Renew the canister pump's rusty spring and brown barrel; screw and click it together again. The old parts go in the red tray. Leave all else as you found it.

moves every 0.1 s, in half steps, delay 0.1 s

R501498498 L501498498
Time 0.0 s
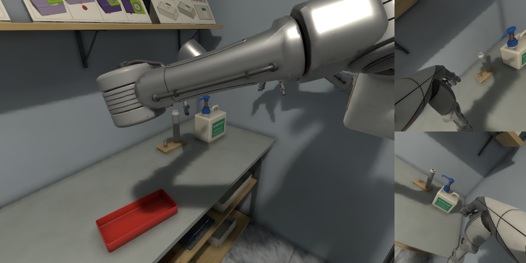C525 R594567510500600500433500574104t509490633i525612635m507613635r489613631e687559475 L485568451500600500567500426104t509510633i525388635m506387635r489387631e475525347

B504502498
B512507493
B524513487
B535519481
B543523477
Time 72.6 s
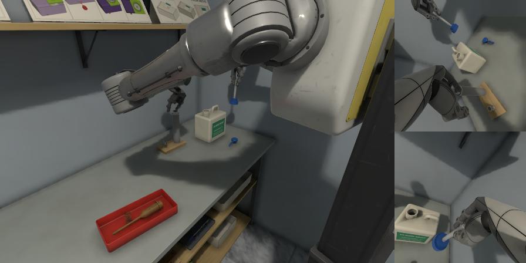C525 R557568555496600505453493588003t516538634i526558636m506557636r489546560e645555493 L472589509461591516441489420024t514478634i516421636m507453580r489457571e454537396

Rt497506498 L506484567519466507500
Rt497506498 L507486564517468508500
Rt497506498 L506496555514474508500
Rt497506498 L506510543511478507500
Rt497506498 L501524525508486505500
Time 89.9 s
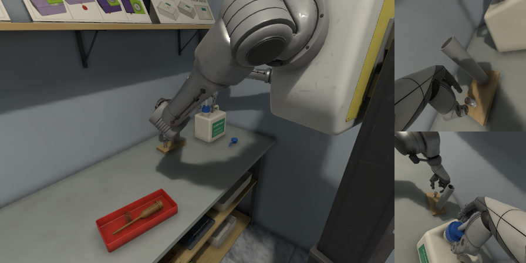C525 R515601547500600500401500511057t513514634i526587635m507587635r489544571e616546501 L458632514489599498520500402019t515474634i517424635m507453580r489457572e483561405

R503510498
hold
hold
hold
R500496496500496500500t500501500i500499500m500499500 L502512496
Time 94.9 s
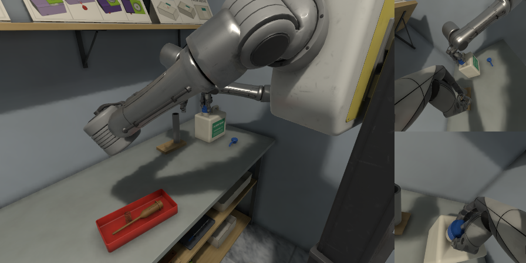C525 R515604547499600499476501597042t514522634i527579635m507580635r489544563e605563485 L488571468490599502475500403007t516466634i517434635m507452570r489454562e453553369

R501498497501616497500t500512498i498493499m500493499r500501498 Lt502487496i502513496
R502498496501612497500t500511498i499495499m500494499 Lt501490497i501511497m500500498r500499498
R501498494502588496500t500505500i500498500m500498500
R501498494502556496500t500501500i501500500m499500500r500499501 Lt501491498i501510497
R504498495501528497500t500499500i500501500m500500499 Lt501493498i501509497
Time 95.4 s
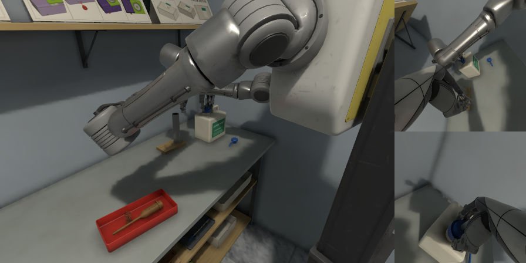C525 R515604548499600500562500578044t514520634i526580636m507581636r489545561e575554476 L488571468490599503475500403007t516466634i517434635m507452568r489453560e453553369

R504498495499508498500m500500499 Lt501494499i501507498
R503498498500466500500t500499500i499501500m500501500e537524510 Lt501495499i501506499m500500501r500501501
R503498498500418500500t500498500i500502500m500502500 Lt501494499m500500502r500501502
R505498497500392500500t499494500i500505500m500505500r500500502 Lt501495499i501505499m500500503
R506498499500386500500t499496500i500505500m500505500r500499505e620542534 L504498500t501496499i500504499m500500503r500501502
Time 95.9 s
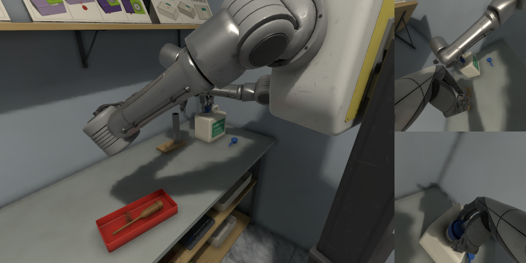C525 R515604547501600500536500593049t513518634i526583636m507584635r489544562e580557477 L488571468490599503475500403008t516467634i517434636m507452569r489454562e453553368

R504498500498386501500i499503500m500503500r500499506 Lt501497499i500503499m500501503r500501503
R503500501498386501500t500501500i499500500m500499500r500500506 Lt501498500m500501503r500501503
R502498499499384503500r500500504e595478551 Lm500500504r500501503
R502496499498384504500r500500503 Lt501498500i501502499r500501503
R504496500498386504500 Lt501498499i500502499m499500503
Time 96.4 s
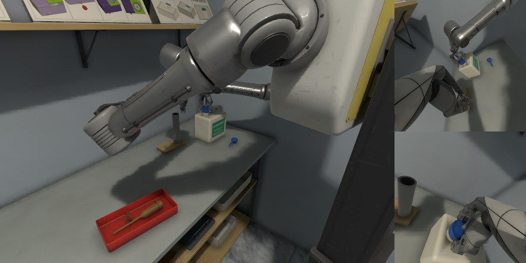C525 R515604547502600501437501578055t513516634i525586636m507586635r489543570e608562487 L488571468490599503475500403008t516468635i517434636m507453574r489456566e453553368

R503494501498388504500t500501500i500499500m500499500 Lr500500502
R503492501498412504500t501504500i500495500m500496500 Lm500500502r500500502
R501490502498444504500t501505500i500495500m500495500 Lt501494499i501506499m500500501r500500501
R502496499497472502500t501505500i500495500m500495500 Lt502489497i502511497m500500498r500500498
R502494499498490501500t500499500i500495500m500495500 Lt502483496i503516495m500500497r500500497
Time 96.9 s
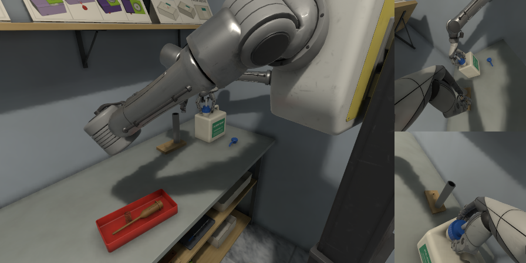C525 R515604547500600501401500513047t513519634i525582636m507582635r489543571e616547500 L488571469490599503475500403007t516467634i517434636m507453577r489456569e453553368

Rt501512498i500494499m500495499r500500499 Lt502487497i502513496m500500497r500500497
Rt503530493i499486497m500487496r500500497 Lt501490498i501511497m500500497r500500497
R502498499500502500500t505544484i498479494m499480492 Lt501494498i500507498m500500497r500499497
R501498497500536500500t504542485r500500497 Lt501495499i501505499m500500497
R501498497500578500500t504540486i497479494m499480493r500500497 Lt501497499i501503499r500499499
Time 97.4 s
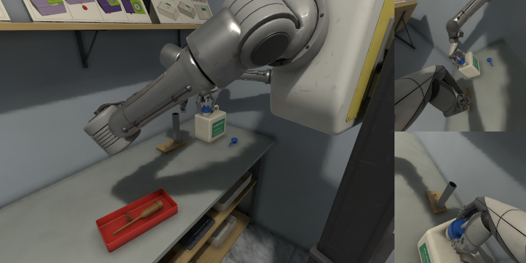C525 R516604547501600500401501514042t514522634i526579635m506580635r489543568e616546501 L488571469490599503475500403007t516467634i517434636m507453572r489455563e453553368

R501496497501604502500t503536488i497480495m500482494r500500497 Lt500497499m500500501r500500501
R501498497501612502500t503531491i498483496m500484495r500500497 Lt501498499i500502499m500500503r500500503
R501498497503614501500t502525494i499486497m500487497r500501497 Lm500500504
R501498497502616499500t501520496i499489498m500490498r500501497 Lt501496499i500504499m500500503r500501503
R501498497502616499500t501516497i498491498m500492498r500501497 Lt501492498i500508498m500500501r500500501
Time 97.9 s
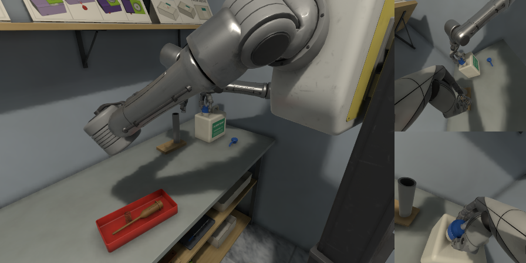C525 R516604547499600499454500589042t514521634i526579635m507580635r489544563e611560489 L488571468490599502475500403008t516467634i517433636m507453574r489455566e453553368

R500498496501616497500t501513498i498493499m500493498r500501498 Lt502487497i502513496m500500498r500500498
R500498496502614496500t501513498e370466465 Lt502486496i502514495m500500497
R501498494502612496500t501516497i499492499m500492498r500501499 Lt502488497i502512496m500500497r500499497
R501496494502592496500t500507499i500496499m500496499 Lt501490497i501510497m500500497r500499497
R501498494501562497500t500499500i500500499m500500501r500499500 Lm500500497
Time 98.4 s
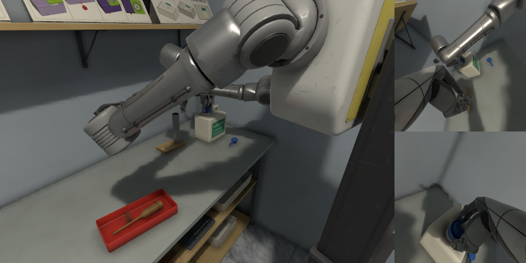C525 R515604548499600500552501585043t514521634i526580636m507580635r489545561e581558478 L488571468490599502475500403006t516466634i517435635m507453572r489455563e453553369

R502498496501530497500i500501500m500501500r500499501 Lt501491498i501509498m500499497r500499498
Rt500499500 Lt501492498i501508498r500499498
R505496497500470500500t500499500i499500500m500500499 Lt501493499i501507498
R503498498500424500500t500498500i500501500m500501500 Lt501495499i501506498r499500500
R506498499500394500500t499495500i500504500m500504500r500500502e618560528 Lt501496499i501504499m500500502r500501502
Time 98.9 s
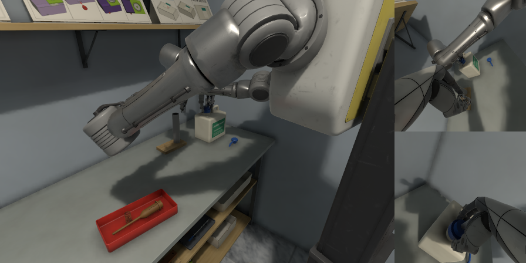C525 R515604547500600500555500583048t513519634i526583636m507583635r489544561e573553477 L488571468490599503475500403008t516467634i517434636m507452568r489453560e453553368

R506498499500386500500t499496500i500504500m500505500r500499505 Lt501497499i501503499m500501503r500501503
R505500497498384501500t500498500m500503500r500499506 Li500502499m500501504r500501504
R502500499498386501500m500500499r500499506e608502546 Li500503499m500501504r500501504
R502498499499386503500t500501500m500499500r500500505 Lt501495499i500505499
R503496501498386504500m500499500 Lt501491498i501510497m500500501r501500500
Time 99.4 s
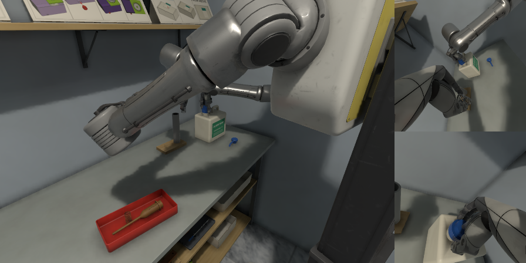C525 R515604547502600501457500590056t513515634i526586636m507587635r489543569e604563485 L488571468490599503475500403008t516467634i517433635m507453573r489455565e453553368

R504494500498384504500i500499500 Lt502488497i502513496m500499498r500499497
R504494500498386504500t500501500m500499500r500500501 Lt502490498i502511497m500500497
R503494501498410504500t501504500i500496500m500496500 Lm500500497r500499497
R501492502498442504500t501505500i500495500m500495500 Lt501492498i501508498m500500497r500499497
R502494499498470501500t501505500i500495500m500495500 Lt501494498i501506498m500499498
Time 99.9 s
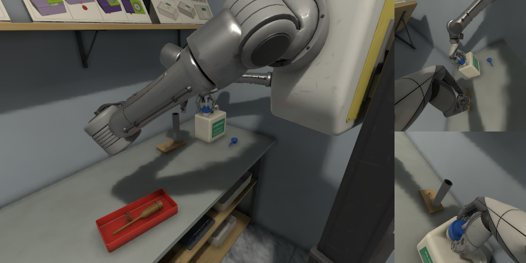C525 R515604547500600501402500520050t513518634i526584636m507584635r489543571e617549499 L489571469490599503475500403007t516467634i517434636m507453570r489454562e453553368

R502494499498488501500t500500499i500494500m500495500 Lt501495499i500505499r500501500
Rt501511498i500495499m500495499r500500499 Lt501497499i500504499m499500502r500501502
Rt502528493i499488497m500488496r500500497 Li500503499m499500503r500501503
R502498499500530500500t505543485i498480494m499481492 Lt501498499m500500504r500501504
R501498497500572500500t504543485m499480493r500500497 Li500502499m500500504r500501504
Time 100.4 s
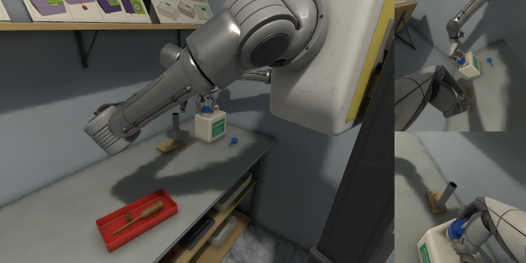C525 R516604547500600500401500513042t514521634i526579635m507580635r489543569e616546501 L488571469490599503475500403008t516467634i517434636m507452571r489455563e453553368

R501496497500598500500t505543485i497479495m499479493r500500497 Lt501495499i501505499
R501496497501610502500t504540486i497480495m500480493r500500497 Lt501490498i501509498m500500501r499500500
R501498497503614501500t503534489i497482496m500483494r500500497 Lt502485496i503515495m500500498r500499498
R501498497502616499500t502527493i498486497m500486496r500501497 Lt502485496i503516495m500500497r500499497
R501498497502614499500t501521495i498489498m500489497r500501497 Lt501489497i502512496m500500497r500499497
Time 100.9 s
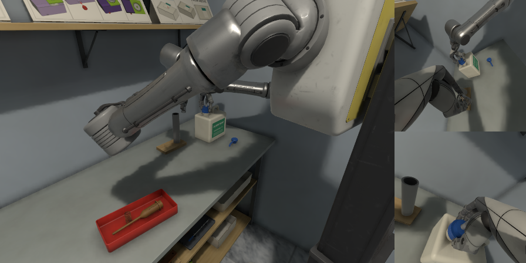C525 R516604547499600499451501587041t514522634i526579635m507580635r489544565e612560490 L488571468490599502475500403006t516466634i517434635m507453573r489455565e453553368

R501498497503614498500t501516497i498491499m500491498r500501497e382494458 Lt501491498i500510497m500500497r500499497
R501498497502616496500t501514498i498493499m500493498 Lt501493498i500507498m500499497
R501498497501616497500t501513498r500501498 Lt501494499i500505499m500499499
R501498494501598497500t500507499i500497499m500497499r500501500 Lt501496499i501504499m500500501r500501501
R501498494502566496500t500501500i501500500m500501500r500500501 Lt501497499i501504499m500501503r500501502
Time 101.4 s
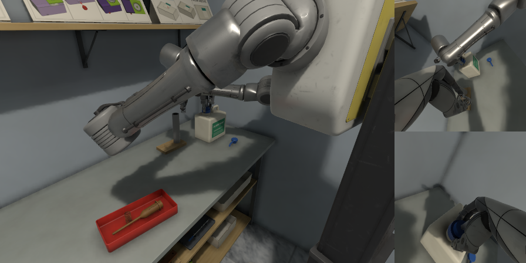C525 R515604548498600499550501587043t514521634i526579636m507580635r489545561e582558479 L488571468490599503475500403008t516467634i517434636m507452569r489454561e453553369

R504498495501536497500i500501500 Lt501498500i501503499m500501504r500501503
R504496495t500499500r500499501 Li500502499m500500504r500501504
R503498498500478500500i499501500m500500499 Lt501498500m500500504
R503498498500432500500t500499500m500501500e577548518 Lr500501503
R505498497500400500500t499495500i500504500m500504500 Lm500500502
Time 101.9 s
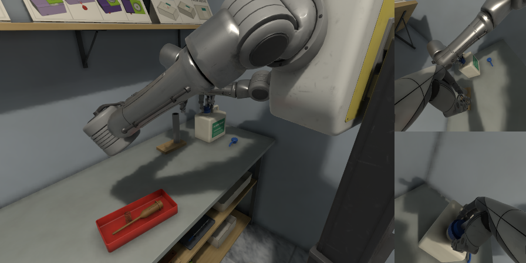C525 R515604547500600500558500581047t513520634i526582636m507583635r489544562e573552476 L488571468490599503475500403008t516467634i517433635m507453575r489456566e453553368

R506498499500386500500i500505500m500505500r500499504 Lt501496499i500504499
R504498500500386500500r500499506e619524539 Li500505499m500500499r500500499
R503498501501386502500t500499500i500501500m500501500r500499506 Lt501495499
R503498501499386503500m500498500r500500505 Li501506499m500500498r500499498
R504498500497386502500 Lt501496499i501505499
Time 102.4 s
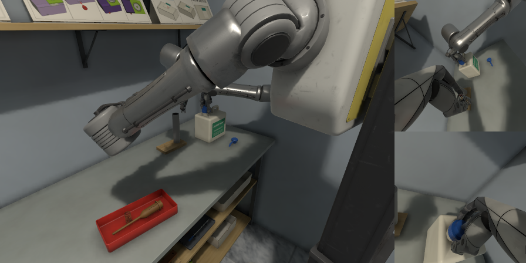C525 R515604547501600501461500592056t513515634i526587636m507588635r489543569e603562485 L488571468490599503475500403008t516467634i517434636m507453575r489456567e453553368

R504496500497386502500 Lt501497499i501504499
R502496499498386504500t500501500 Li500503499m499500501r500500501
R501494502498404504500t501504500i499496500m500497500 Lt501498499i500502499
R501492502498434504500t501505500i499494500m500495500 Lm500500502r500501502
R502492499498464504500t501505500m500495500 Lt501497499i500503499
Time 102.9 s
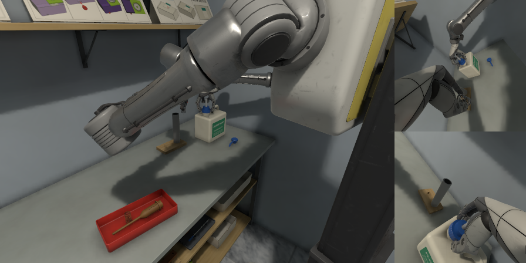C525 R515605547501600501402501521051t513517634i526584636m507584635r489543571e617549499 L489571469490599503475500403008t516468634i517434635m507453575r489455567e453553368

Rt500499500i500494500m500495500 Lt501492498i501507498
R502494499498498501500t500508499i500496499m500497499 Lt502488497i502512497m500500498r500499498
Rt502525494i499488497m500489496r500500498 Lt502482495i503518494m500500497r500500497
R502498499499522498500t504541487i498481495m499482493r500500497 Lt502483495m500500497r500500497
R502498499500562500500t505544484i498479494m499480493r500500497 Lt501485496i502515495m500500497r500499497
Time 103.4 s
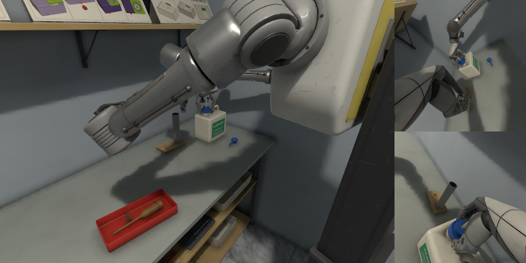C525 R516604547500600500401500513043t514521634i526579635m507580635r489543570e616546501 L488571469490599503475500403006t516466634i517435635m507453574r489456565e453553368

R502496499500594500500t505544484i498477494m499478493r500500497 Lt501490498i501510497m500500497r500499497
R501496497501608502500t504541485i498478494m499479493r500500497 Lt501492498i501508498m500500497r500499497
R501496497503614501500t503537488i497480495m499481494r500500497 Lt501494499i501506499m500499497r500499498
R501496497502614499500t502530491i497484496m499485495r500501497 Lt501496499i501504499m500499499r500499500
R501496497502614499500t502523495i498487498m500488497r500501497e399520452 Lt501497499m500500502r500500502
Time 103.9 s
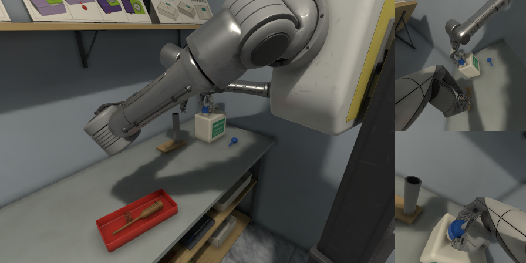C525 R515605547499600499447501585042t514522634i526579635m506580635r489544565e612559491 L488571469490599502475500403008t516467634i517434636m507452569r489454561e453553368

R501498497502614499500t501518496i499490498m500491498r500501497 Li500503499m500501504r500501503
R501498497502616496500t501515497i499491498m500492498 Lt501498499i500502499m499501504r500501504
R502498496501616497500t501514498i499492499m500493499r500501498 Lt501498500m499500504r500501504
R502498496501602497500t500509499i499496499m500496499r500501499 Li500503499m500500503
R503496493501572497500t500502500i500499500m500499500r500500501 Lt501493499i501507499
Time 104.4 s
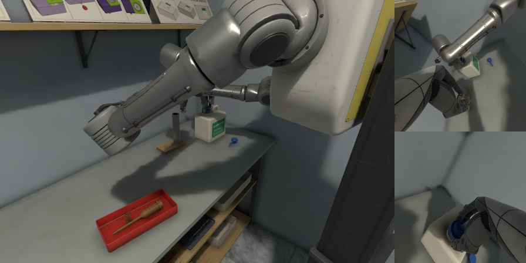C525 R515605548498600500546501589044t514520634i526579636m507580635r489545561e584559479 L488571468490599503475500403008t516468634i517433635m507453574r489455566e453553369

R503496493501542497500t500501500i500501500m500501500 Lt501489497i501510497m500500498r500500498
R504498495501518497500t500499500r500499501 Lt501492498i501508498m500500497r500500497
Ri499500500 Lt501494498i501506498m500500497
Rt500499500i500501500m500500499 Lt501496499i501504499m500499498r500499498
Rt499496500i500504500m500503500 Lt501497499i501503499r500499500
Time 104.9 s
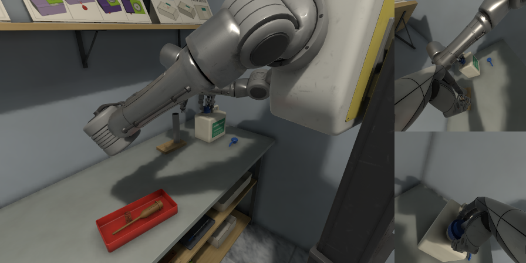C525 R515604547500600501568500573047t513519634i526582636m507583636r489545562e571551476 L488571468490599503475500403007t516467634i517434636m507453572r489456564e453553368

Rt499495500i500505500m500506500r500499504 Li500503499m500500501r500500501
Rr500499506 Li500502499m500501503r500501503
R504498500500484500500t500499500i500501500m500502500r500499506e516506511 Lt501495499i500504499
R504498500500442500500m500498500r500500505 Lt501492498i501508498m500500501r500500501
R506498501500404500500 Lt502489497i502512496m500499497r500499497
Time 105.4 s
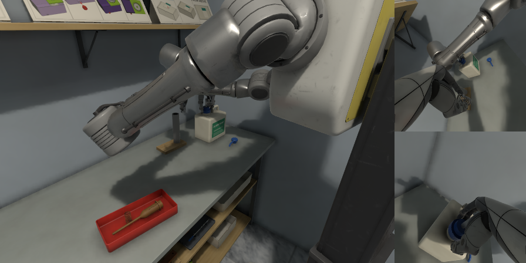C525 R515604547500600501561499579057t513515634i526587636m507588635r490543568e572552477 L488571468490599503475500403007t516467634i517433636m507453574r489456566e453553368

R507498500498388501500r500500502e624552533 Li502511497m500500497
R506496499498384501500 Lt501490498i501510497m500500497r500499497
R503498498498384501500 Lm500500497r500499497
R502498499499386503500e601484548 Lt501491498i501509497
R502498499499386503500 Lt501493498i501507498m500499498
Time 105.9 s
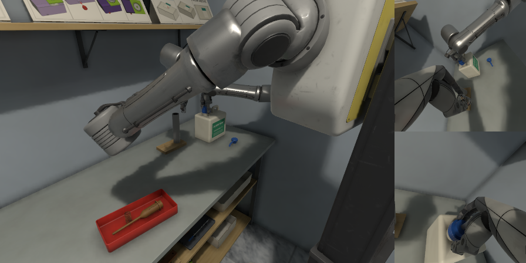C525 R515605547502600500465500594055t513515634i526586636m507586635r490543571e602563485 L489571468490599503475500403007t516467634i517434635m507452570r489454562e453553368

R504496500499386503500 Lt501495499i501505499
R504494500498388504500 Lt501496499i501504499m500500502r500501502
R503494501498400504500t500503500i500497500m500497500 Lt501497499i500503499m500501504r500501503
R501492502498428504500t501505500i500494500m500495500 Lt501498499i500503499m500501505r500501504
R502492499497456502500t501505500m500495500 Lm499501504r500501504
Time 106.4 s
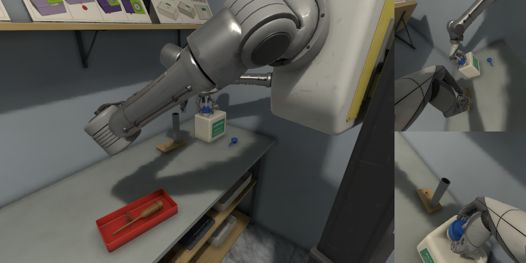C525 R515605547501600501403501525052t513516634i526585636m507584635r490543571e617549499 L489571469490599503475500403008t516467634i517434636m507452571r489455563e453553368

R501494497497480502500t501505500i500494500m500495500 Lt501494499i501506499
Rt500503499i499498499m500498499 Lt501490498i501510498m500500499r500500499
Rt501520496i499490498m499491497r500500498 Lt502486497i502514496m500499497r500499497
R502496499500512500500t503536489i498483496m499483494r500500497 Lt502489497i502511496m500500497
R502496499500550500500t505544484i498479494m499479492r500500497 Lt501493498i501508497m500500497r500499497
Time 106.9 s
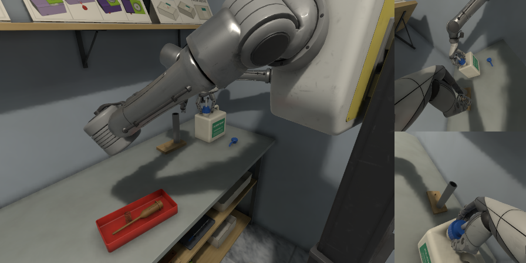C525 R516605547500600500401500512043t514521634i526579635m507580635r490543570e616545502 L488571469490599503475500403007t516466634i517434636m507453572r489455564e453553368

R501496497500586500500t504541485m499481493r500500497 Lt501495499i501505499m500499498
R501496497503604501500t504540486i497479494m500480493r500500497 Lt501496499i500504499m500499500r500501500
R501496497503612501500t503535489i497481496m500482495r500500497 Lt501497499i501503499m500500502r500501502
R501496497502614499500t502529492i497485497m500485496r500500497 Li500503499m500501504r500501503
R501496497502616499500t501523495i498488498m499488497r500501497 Lt501498499m500501504r500500503
